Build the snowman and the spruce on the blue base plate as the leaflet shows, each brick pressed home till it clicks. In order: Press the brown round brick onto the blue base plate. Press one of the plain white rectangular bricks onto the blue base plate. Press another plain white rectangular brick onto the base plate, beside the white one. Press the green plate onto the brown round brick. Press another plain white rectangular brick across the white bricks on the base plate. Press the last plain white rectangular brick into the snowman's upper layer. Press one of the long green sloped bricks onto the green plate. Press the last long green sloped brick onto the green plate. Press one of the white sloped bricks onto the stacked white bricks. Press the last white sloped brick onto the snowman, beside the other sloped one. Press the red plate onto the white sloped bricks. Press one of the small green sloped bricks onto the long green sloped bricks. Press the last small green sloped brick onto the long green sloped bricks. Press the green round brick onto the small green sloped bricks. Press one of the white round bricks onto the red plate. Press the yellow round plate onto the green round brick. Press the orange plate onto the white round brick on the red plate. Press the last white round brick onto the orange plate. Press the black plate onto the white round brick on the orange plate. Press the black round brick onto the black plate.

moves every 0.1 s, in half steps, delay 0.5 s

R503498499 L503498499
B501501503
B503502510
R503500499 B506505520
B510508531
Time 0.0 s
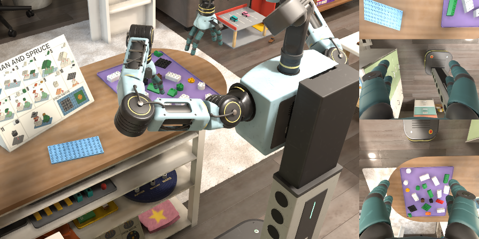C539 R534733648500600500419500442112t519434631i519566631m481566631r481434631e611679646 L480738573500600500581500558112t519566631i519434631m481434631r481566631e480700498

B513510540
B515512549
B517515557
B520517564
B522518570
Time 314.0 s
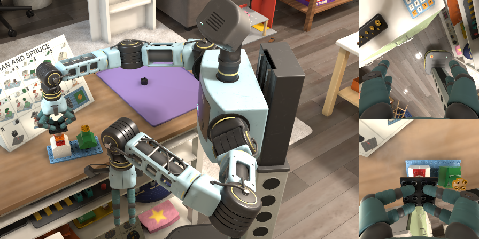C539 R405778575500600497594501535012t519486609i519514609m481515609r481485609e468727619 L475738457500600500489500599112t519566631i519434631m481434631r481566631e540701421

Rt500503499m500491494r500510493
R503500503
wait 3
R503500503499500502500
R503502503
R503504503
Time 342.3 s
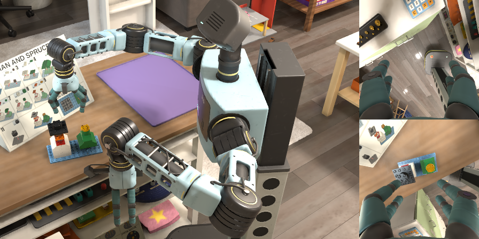C539 R424754580499600501599501511070t519457631i519543631m481543631r481457631e474715636 L475737457500600500489500599112t519566631i519434631m481434631r481566631e540701421

hold
hold
hold
hold
hold
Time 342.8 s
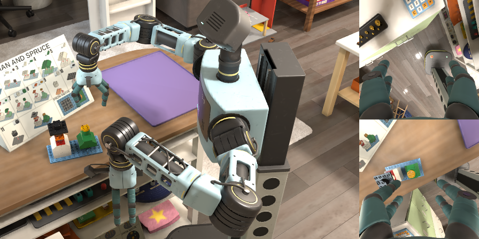C539 R436754585499600500599501511070t519457631i519543631m481543631r481457631e480716646 L475737457500600500489500599112t519566631i519434631m481434631r481566631e540701421

hold
hold
hold
hold
hold
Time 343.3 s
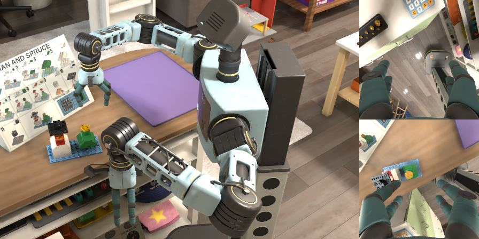C539 R437754586500600500599500511070t519457631i519543631m481543631r481457631e480716646 L475737457500600500489500599112t519566631i519434631m481434631r481566631e540701421

hold
hold
hold
hold
hold
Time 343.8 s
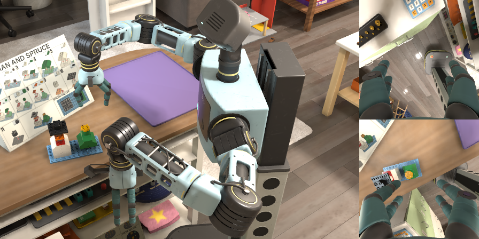C539 R437754586500600500599500511070t519457631i519543631m481543631r481457631e480716646 L475737457500600500489500599112t519566631i519434631m481434631r481566631e540701421

done
